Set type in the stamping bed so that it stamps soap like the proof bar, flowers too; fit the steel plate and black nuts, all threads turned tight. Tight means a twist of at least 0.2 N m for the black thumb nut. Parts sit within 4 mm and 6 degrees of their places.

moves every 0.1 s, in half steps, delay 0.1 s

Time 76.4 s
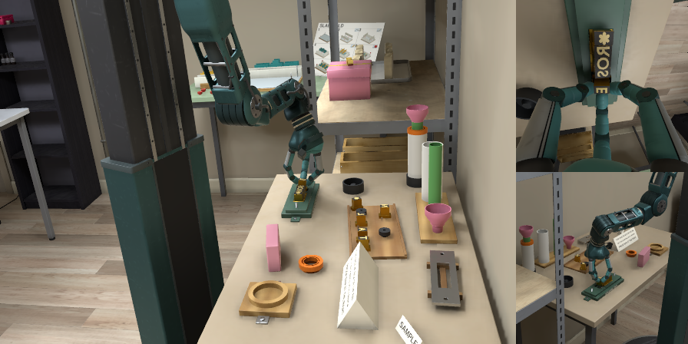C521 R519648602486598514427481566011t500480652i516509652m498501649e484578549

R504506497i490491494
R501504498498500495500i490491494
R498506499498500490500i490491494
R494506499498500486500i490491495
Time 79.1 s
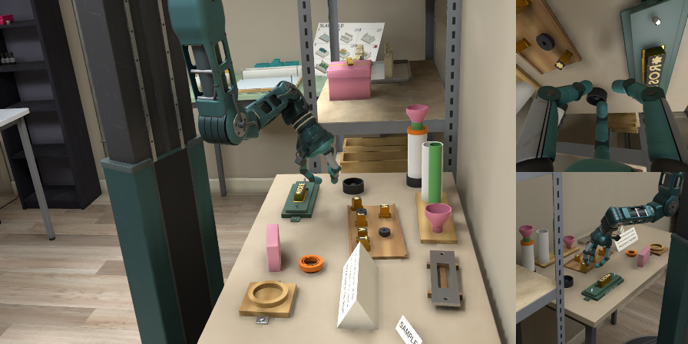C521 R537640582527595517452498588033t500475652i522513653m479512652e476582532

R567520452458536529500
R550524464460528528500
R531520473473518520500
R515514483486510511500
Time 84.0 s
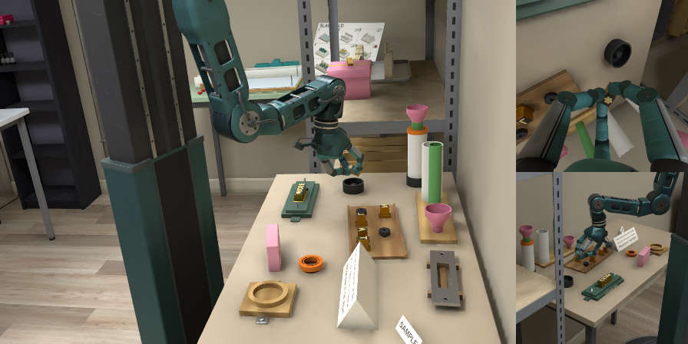C521 R547637584542584535574446540011t500497649i516509652m483510652e483581532

R467498528526574524500i489495495m511495495
R468494531525576527500i489495495m511495495
R469492532521576530500i489495495m511495495
R471492533518574533500i489495495m511495495
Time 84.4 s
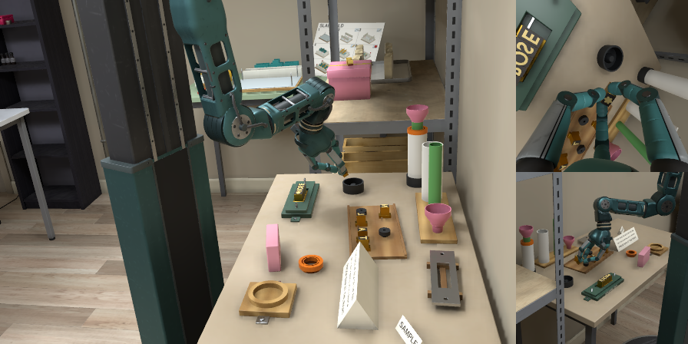C521 R540637590545585527589459481011t500497649i516509652m483510652e478582530

R471494533516574536500i489495495m511495495
R470496530515576538500i489495495m511495495
R469502527512576541500i489495495m511495495
R467506527509576542500i489495495m511495495
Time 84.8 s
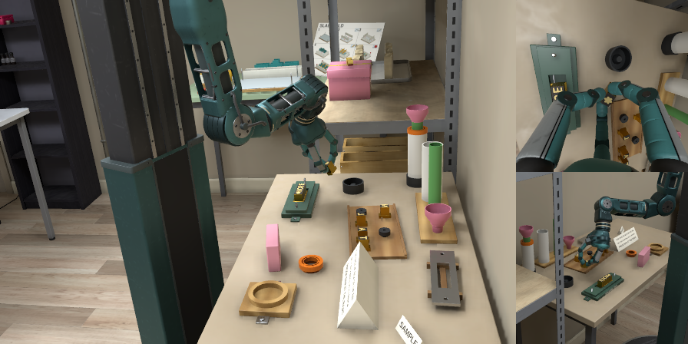C521 R533636597533593515570487430011t500497649i516509652m483510652e478582531

R467510527508576544500i489495495m511495495
R468514525508574544500i489495495m511495495
R470516526506572543500i489495495m511495495
R475518526504568539500i489495495m511495495
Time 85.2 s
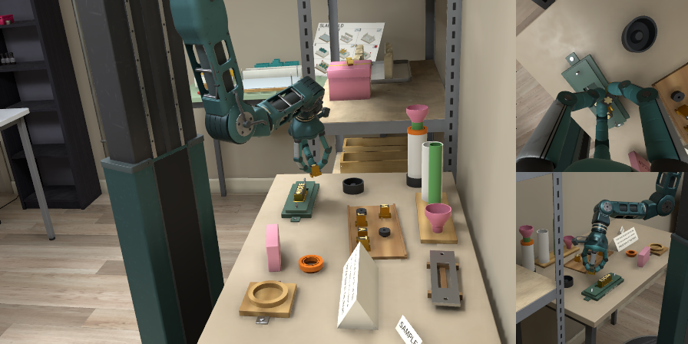C521 R525638603507599509521507402011t500497649i516509652m483510652e479582533

R480524519503552530500i489495495m511495495
R486528511502532519500i489495495m511495495
R492524503500516509500i489495495m511495495
R498516499i489495495m511495495
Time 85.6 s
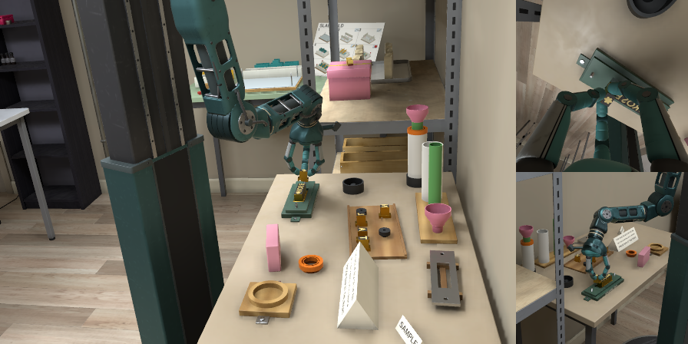C521 R520644607488598512480509403011t500497649i516509652m483510652e480581534

R501508498i489495495m511495495
Ri489496495m511495495
R500500500i489496495m511495495
Ri489496495m511496495
R499500497i489496495m511496495
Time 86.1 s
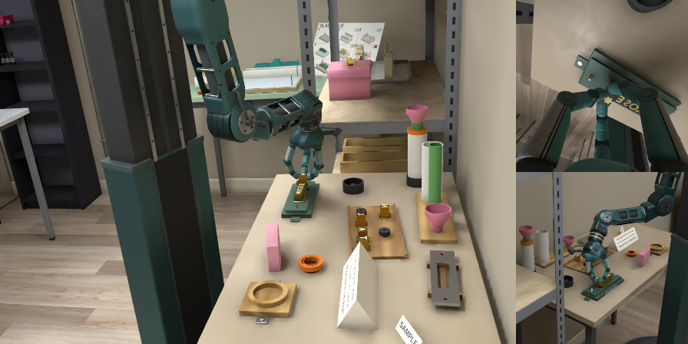C521 R520646607487598512477509403011t500497649i516509652m483510652e480581534

R500502496503500499500i489496495m511496495
R499506493503502499500i489496495m511496495
R498510490502502501500i489496495m511496495
R500510491502502501500i489496495m511496495
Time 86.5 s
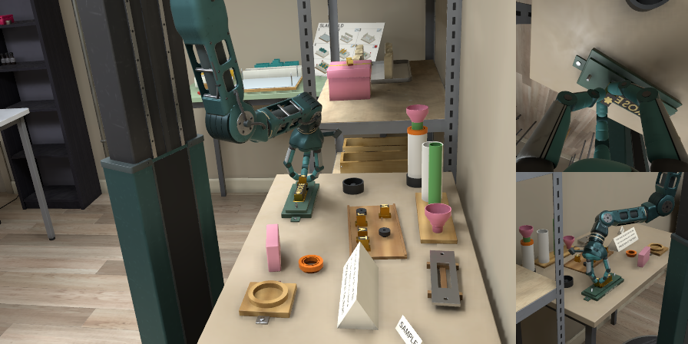C521 R520647606487598514477511403011t500497649i516509652m483510652e479582533

R503508495i489496495m511496495
R504506497501500498500i489496495m511496495
R503506499501500494500i489496495m512496495
R498506499498500490500i489496495m512496495
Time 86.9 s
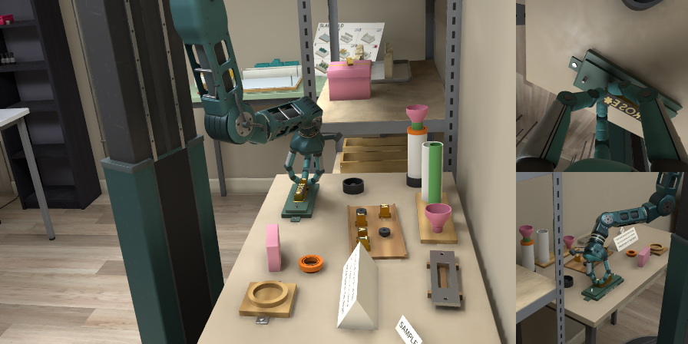C521 R520649605488598515476512404011t500497649i516509652m483510652e479582532

R496506500496500485500i489496494m511496495
R493506501497500483500i489496494m511496495
R495506502498500486500i489496495m511496495
R495506502498500490500i489496495m512496495
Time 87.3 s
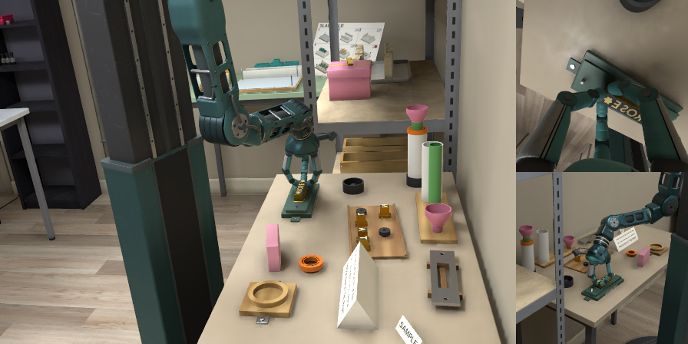C521 R519650605499599513477512403011t500497649i516509651m483510652e476582530

R497504501498500495500i489496495m512496495
Ri489496495m512496495
Ri489496495m512496495
Ri489496495m512496495
Ri489496495m512496495
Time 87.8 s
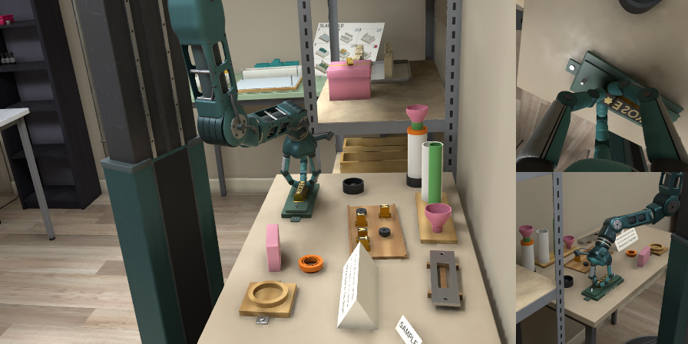C521 R519651606502599512478512403011t500497649i516509652m483510652e475582530

Ri488496495m512496495
Rt500501500i494498498m506498498
Rt500499500i499500500m501500500
Ri501500500m499500500
R498500499t500498500i501501500m499501500
R498494499t500497500i502501500m498501500
R500488500t500497500i502501500m498501500
R504478495501502498500t500495500i504502499m496502499
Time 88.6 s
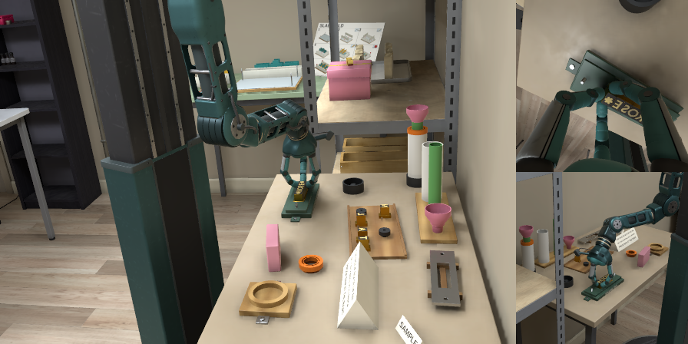C521 R519651605502599512478512403016t500495650i518511652m481511652e475582530

R512466488504506495500t500482502i509505500m491505500
R526462473511514490500t500476502i513508500m487508500
R540466453517524484500t500475502i516509501m484509501
R553468434521532479500t500478501i517510500m483510500
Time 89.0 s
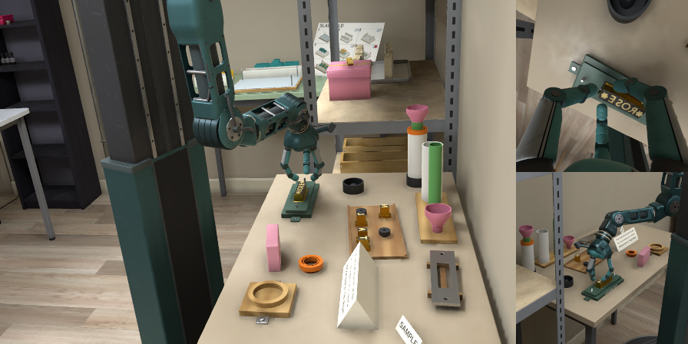C521 R522644603507599516473517405039t500479651i526515652m473516652e472583526

R564466420525538476500t500482500i515509500m485509500
R567464410523542475500t500488500i509505500m491505500
R567462406518544475500i503502500m497502500
R566464403515546478500i498499500m502499500
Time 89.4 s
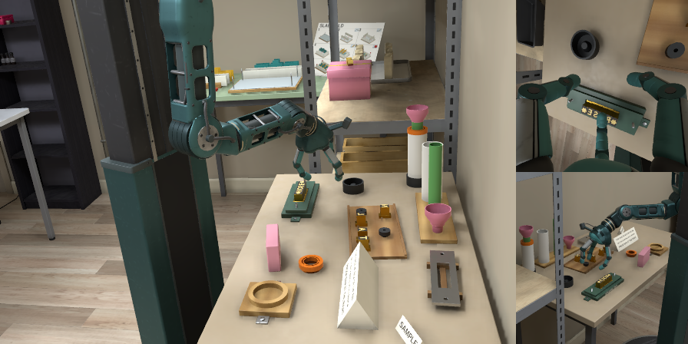C521 R536636586529592527453538420082t500454652i544525652m455526652e460582515

R565470400510546483500m503498500
R562478397508546488500m503498500
R560484391505546494500
R556490387504546497500
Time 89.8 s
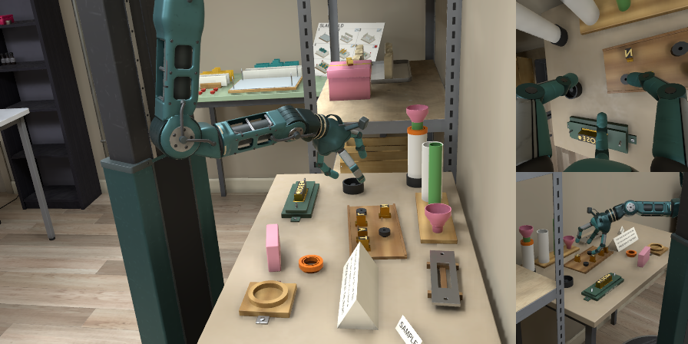C521 R550629564548584523435552444081t500452652i542524652m457525652e451580515

R554492386502544501500
R550498384503542508500
R549504384502542514500
R547514383502540519500
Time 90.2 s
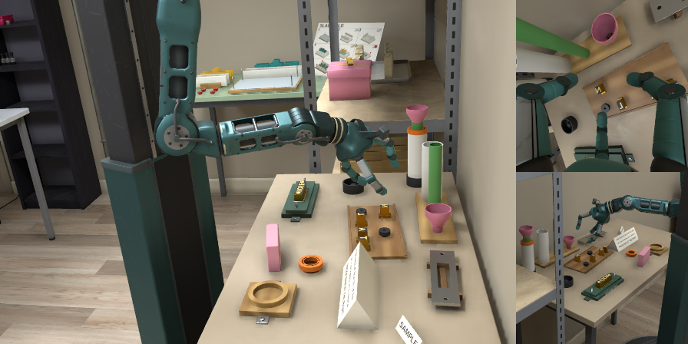C521 R562627539552585509420552470080t500452652i542524652m458524652e452581521

R544524384504538524500
R544536384504536529500
R542544387504534533500
R538550392505532536500
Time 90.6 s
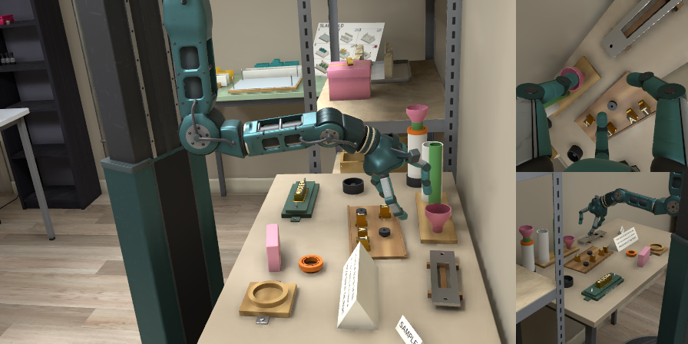C521 R571632514538592499408538496080t500452652i542524652m458524652e467583524

R533552394505528536500
R525550406504524533500
R516544424503520530500
R510534447502514523500
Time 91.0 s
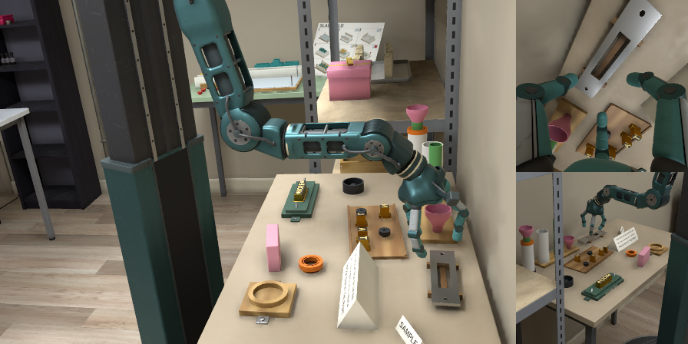C521 R577644491513599499402513518080t500452652i542524652m458524652e491580516

R504522473502508514500
R501512489
R499502497499500502500
hold
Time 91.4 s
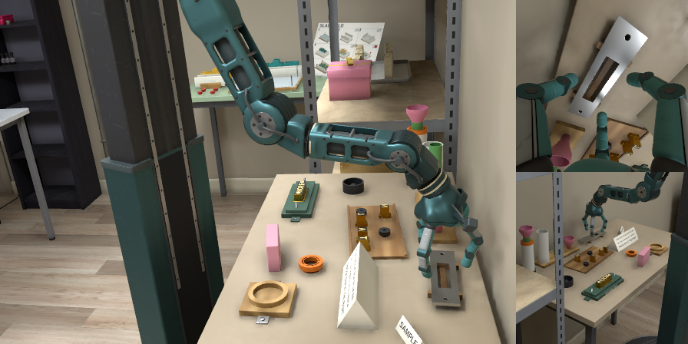C521 R578649483500600500403500525080t500452652i542524652m458524652e501576511

hold
hold
R497510501
R496518503500502500500
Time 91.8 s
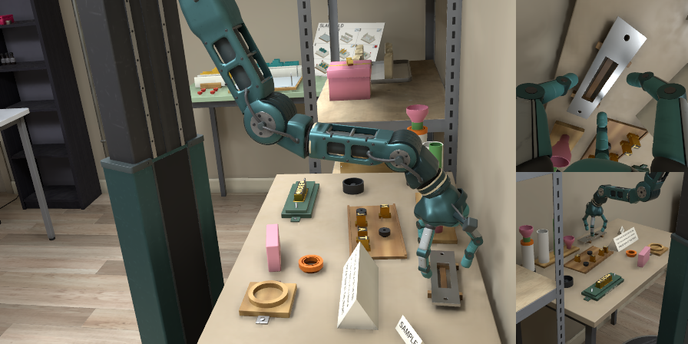C521 R578649483500600500403500525080t500452652i542524652m458524652e501576511

R496524503
R497528501
R498526499
R500520500
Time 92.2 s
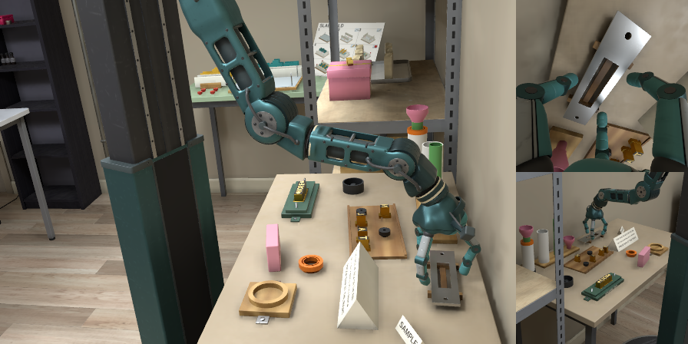C521 R577654484500600500403500526080t500452652i542524652m458524652e502576511

R500510500
hold
Ri499500500
Rt500502500i498499500m502499500
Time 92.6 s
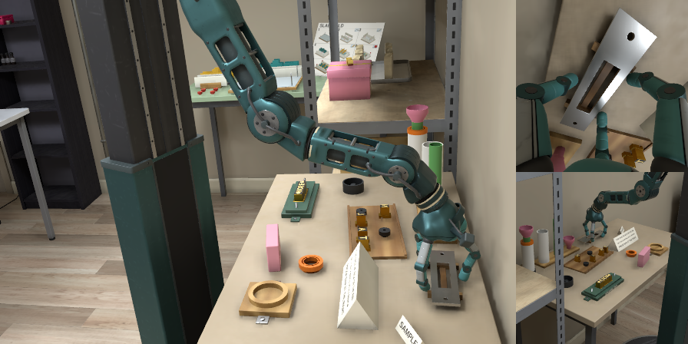C521 R577657484500600500403500526079t500452652i542524652m458524652e503575511

Rt500505500i496497500m504498500
hold
Rt500505500i496498500m504498500
Rt500505500i496498500m504498500
Rt500499500i496498500m504498500
Ri500500501m504498500
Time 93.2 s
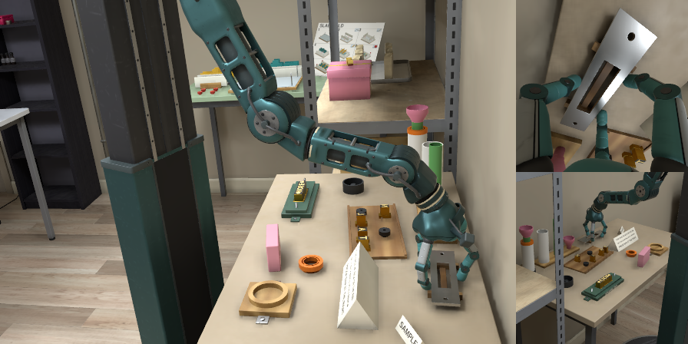C521 R577657484500600500403500526069t500457653i537521652m463521652e503575511

Ri501500500m504498500
Rm504498500
Rm504498500
Rm504497500
Rt500504500i495497499m505497499
Rt500512498i486492497m513493496
Rt500518496i478487493m520488492
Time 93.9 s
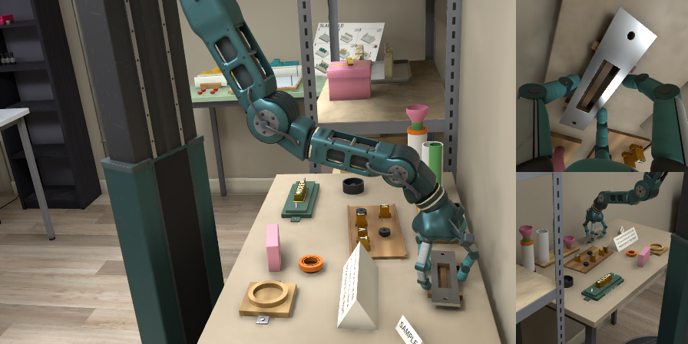C521 R577657484500600500403500526065t500456652i535520652m467519653e503575511

Rt500519495m521488492
R500500500t500523494i482490494m519488493
Rt500522494i487492495m516490494
Ri488492496m514490495
Ri488491496m513490495
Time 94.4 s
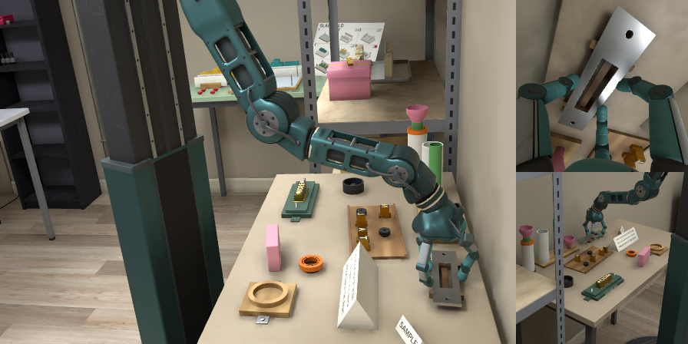C521 R577657484500600500403500526055t500455652i527516651m473515651e503575511

R500498500i489491496m513489495
R500490500499500497500i489490495m513488494
R499478502498498495500i489490495m513488494
R497458507494490490500i490489495m512487494
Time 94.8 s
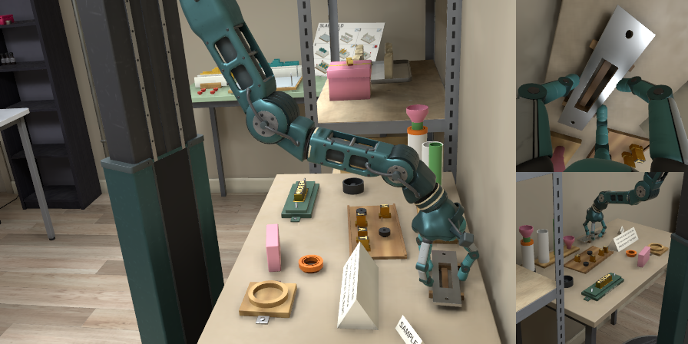C521 R577656484501600500403501526055t500455652i527516651m474515651e502576511

R493442514490476484500i490489495m512487494
R486434529487460481500i490488495m511486494
R481436540481448480500i491488495m511486494
R477442549477440478500t500523494i491487495m511485494
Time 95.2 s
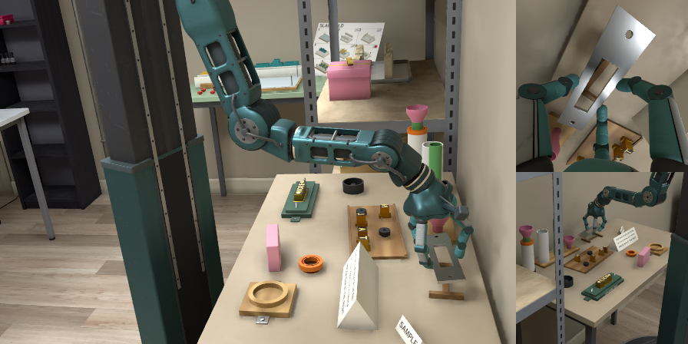C521 R576645487512599494401512508055t500455652i527516651m474515651e490580515

R474448554477436478500i491487495m510485494
R470456559477436478500i492487496m510485494
R467464564479438479500i492487496m510485494
R463474569480438482500i493487496m509484494
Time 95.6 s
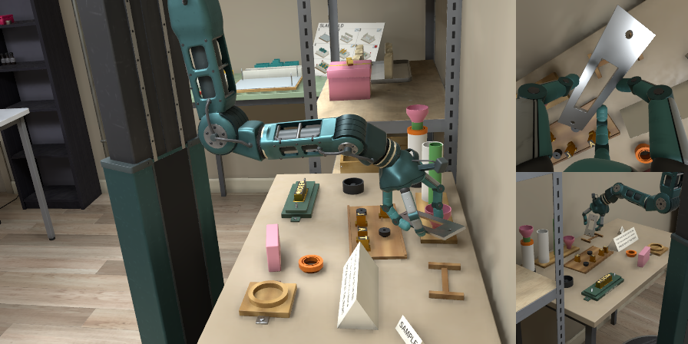C521 R570634499532594487412525459055t500455652i527516651m473515651e474583522

R461482572479436483500i493487496m509484494
R460490576479436483500i493487496m508484494
R461494577480438486500i494487496m508484494
R461496577481438489500i494486496m508484495
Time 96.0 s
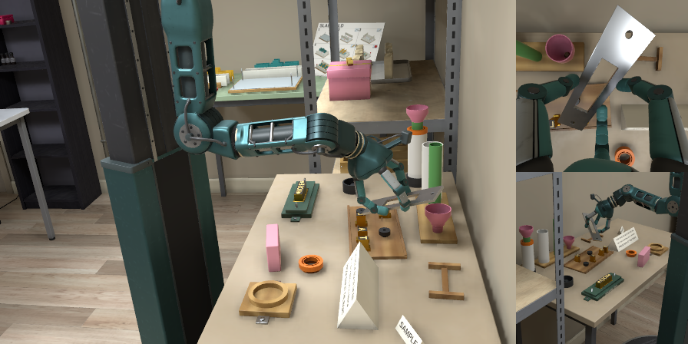C521 R562630515550586492445525420055t500455652i528516651m474515651e461582526

R461498577480436491500i495486496m508484495
R461500579480436495500i495486496m507484495
R461500579479438499500i495486496m507484495
R458502580479438503500i495485496m507484495
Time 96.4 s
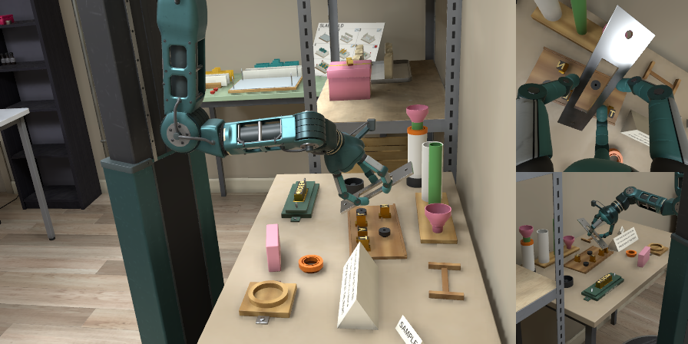C521 R554629533557582505490513401055t500455652i528516651m473515651e455581526

R455502581477438507500i495485496m507484495
R454506582478438509500i495485496m507484495
R453508584476440513500i495485496m507484495
R454514589474440517500i496485496m507484495
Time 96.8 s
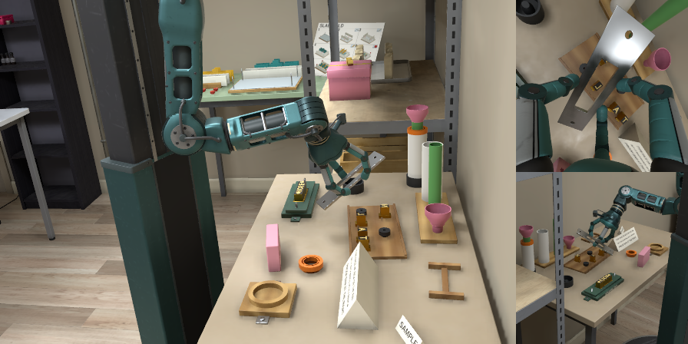C521 R544631552548586515537496407055t500455652i528516651m473515651e457582522

R452520592474438518500i496485496m507484495
R452526597473438520500i496485496m507484495
R452530597470442521500i496485497m507484496
R451530594468444520500i496485497m507484495
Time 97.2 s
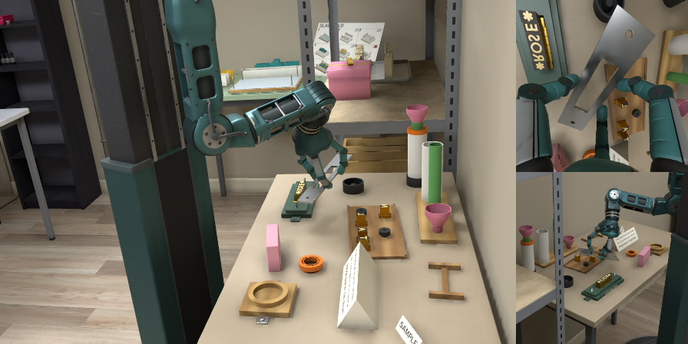C521 R533635572530594515575486436055t500455652i528516651m473515651e470583523

R452528588470448517500i496485497m508484495
R460524570474460512500i495485497m508484495
R471520548481474507500i495485496m508484495
R482516525490486502500i495485496m508484495
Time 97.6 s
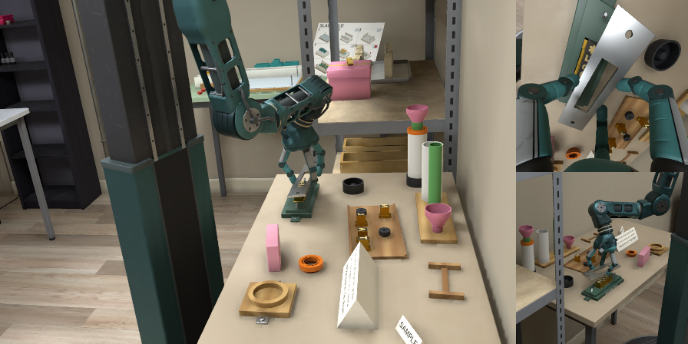C521 R522642590515599500595486472055t500455652i528516651m473515651e484580537

R492512507498494499500i495485496m508484495
Ri496485497m508484495
Ri496485497m508484495
Ri496485497m508484495
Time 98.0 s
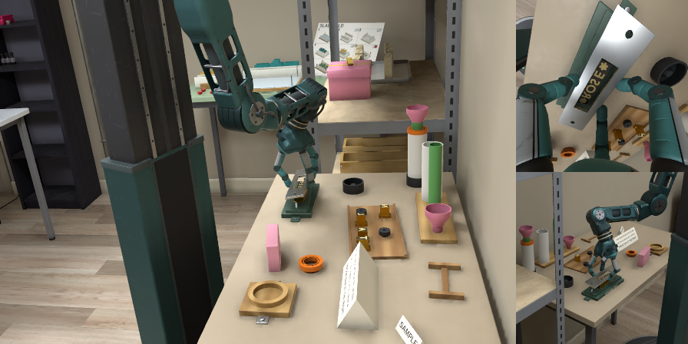C521 R520645593515599497597485479055t500455652i528516651m473515651e486579541

Ri496485496m508484495
R500500500i496485496m508484495
R497504501501498498500i496485496m508484495
R496510500500498496500i496485497m508484495
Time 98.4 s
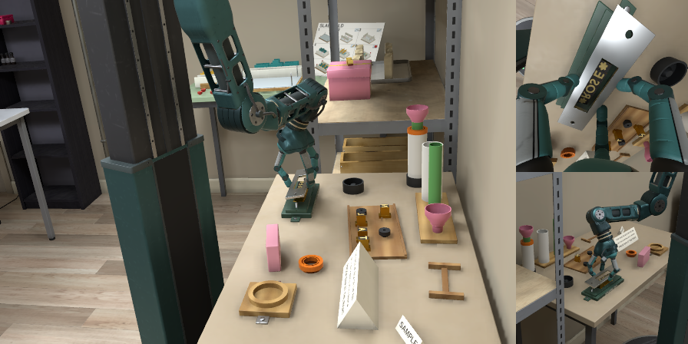C521 R520645593515599497597485479055t500455652i528516651m473515651e486579541

R497510501i496485497m508484495
R502508501500498500500i496485497m508484495
R504504500501498507500i496485497m508484496
R504504500505500513500t500524494i496485497m508484496
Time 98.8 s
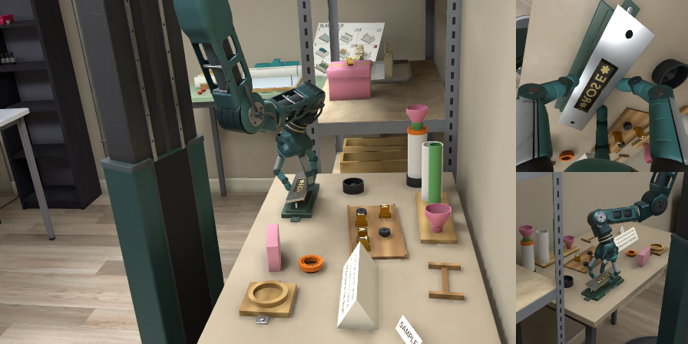C521 R519648594517599497597483481055t500455652i528516651m473515651e485579541

R505504498505500518500i496485496m507485495
R505504498504500520500i496485496m508485495
R503506499505500518500i495485496m507485495
R500508500503500512500i496485497m507485496
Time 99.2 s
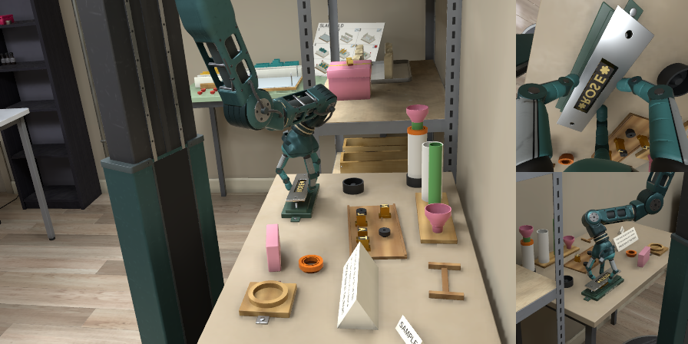C521 R520649593504600500598496480055t500455652i528516651m474515651e490578543

R500512500502500505500i496485497m507485496
R500516500i496485496m507485496
R500516500i496485496m507485496
R500512500i497486497m508485495
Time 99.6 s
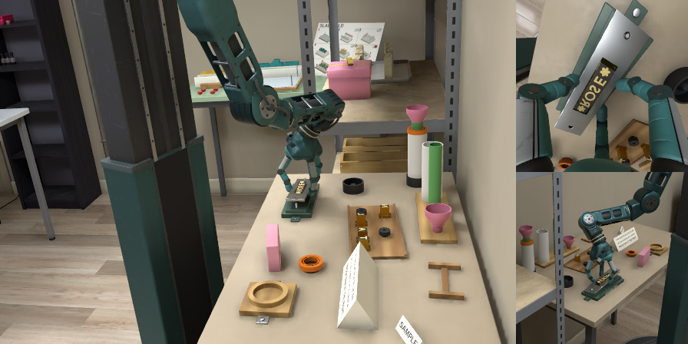C521 R520651593498600501598502480054t500455652i527516651m474515651e493577545

Rt500524493i498486498m508484495
Ri498487498m508484495
Ri498487498m507485495
Ri498487498m507485495
R499504502t500518496i496494499m507492497
Rt500506499i500497500m502496499
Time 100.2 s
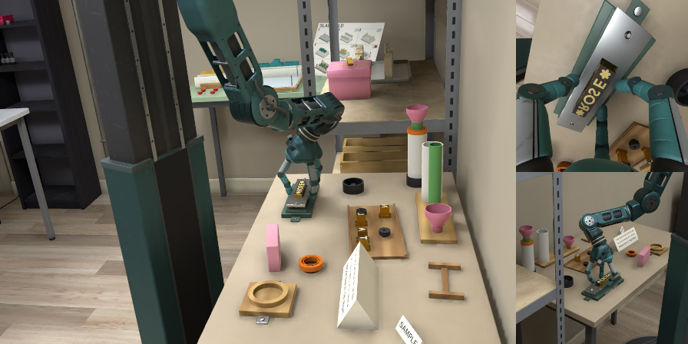C521 R520653593499600502598501480054t500455652i527515650m474515651e493577545

R500506500t500499500i501500500m499500500
Rt500499500i501501500m499501500
R499506502t500499500i502501500m498501501
Rt500499500i503502500m497502501
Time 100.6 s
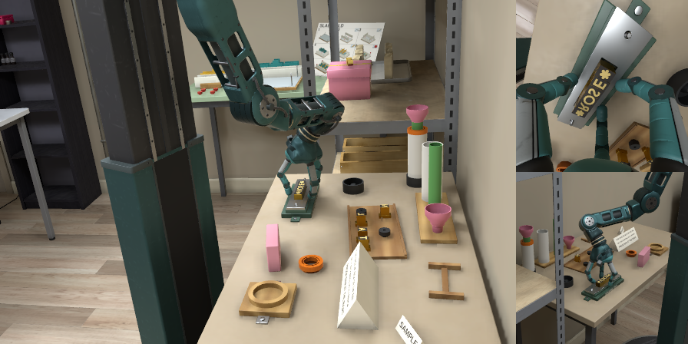C521 R520653593499600501598501480056t500452653i527516650m474515650e493577545

R498502499t500495500i508505501m492505502
R498496499t500488500i518511502m479512502
R501486498t500503500i502501503m496502503
R505470494504502497500t500512500i492495502m507496501
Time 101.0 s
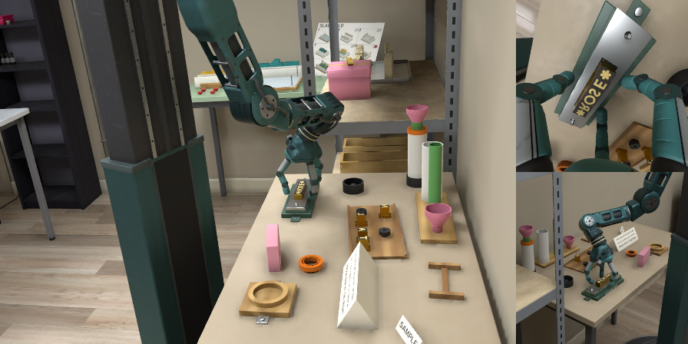C521 R520652593499600501598502480079t500445653i539522652m462522652e493577545

R511456485511504490500t500512500i490494501m510494500
R523454465522510477500t500510500i490494500m510494500
R535456444532518464500t500511500m505497500
R546464422542526453500t500513500i495497500m505497500
